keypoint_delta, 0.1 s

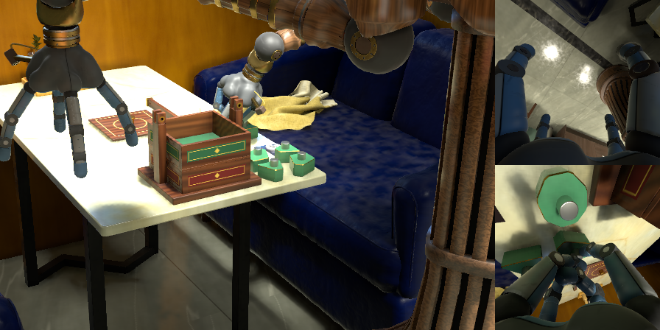R -65 833 2241, -48 87 12, -84 -50 21, 0, tips 0 11 160, 18 0 178, 0 -25 113, -19 0 178. L -301 537 1338, 0 100 -1, -35 1 94, 195, tips 0 110 179, 110 0 179, 0 -110 179, -110 0 179. Base. Camera 895, 1 39 92, 100 -2 0

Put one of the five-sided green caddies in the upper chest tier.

R500465500503502499496498501t500502499i488500493m500499500r511500495 L500500500 B500500500
